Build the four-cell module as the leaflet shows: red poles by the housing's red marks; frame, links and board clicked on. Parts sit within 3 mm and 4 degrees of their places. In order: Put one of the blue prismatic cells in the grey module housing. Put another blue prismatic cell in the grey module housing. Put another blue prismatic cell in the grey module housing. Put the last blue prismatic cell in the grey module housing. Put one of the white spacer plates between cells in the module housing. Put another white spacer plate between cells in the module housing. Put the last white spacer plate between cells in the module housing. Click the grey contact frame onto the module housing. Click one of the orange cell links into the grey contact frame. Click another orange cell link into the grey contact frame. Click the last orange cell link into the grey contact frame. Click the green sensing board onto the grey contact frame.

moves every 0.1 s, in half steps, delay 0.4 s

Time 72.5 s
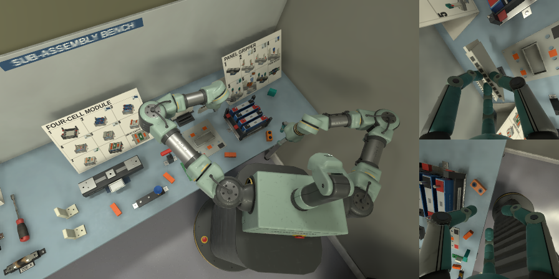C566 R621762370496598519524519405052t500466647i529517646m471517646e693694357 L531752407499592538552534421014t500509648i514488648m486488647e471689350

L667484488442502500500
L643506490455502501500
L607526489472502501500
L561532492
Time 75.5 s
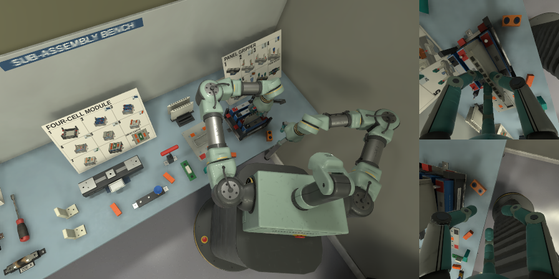C566 R621762370495598519524519405052t500466647i529517646m471517646e693694357 L588758402503600509552507415014t500509648i514488648m486488647e520691376

L494516494
L494516494
L498516496497500503500
L503518500497500506500
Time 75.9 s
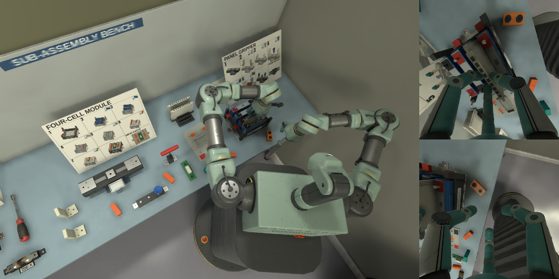C566 R621762370495598518524519405052t500466647i529517646m471517646e693694357 L588765402503600509552507415014t500509648i514488648m486488647e520696376

L509522503495500509500
L510526504495500509500
L507526501496500507500
L503524500
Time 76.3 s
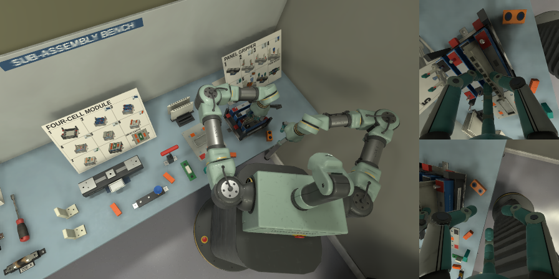C566 R621762370495598519524519405052t500466647i529517646m471517646e693694357 L587769401502600509552507415014t500509648i514488647m486488647e519698376

L499516499
hold
hold
hold
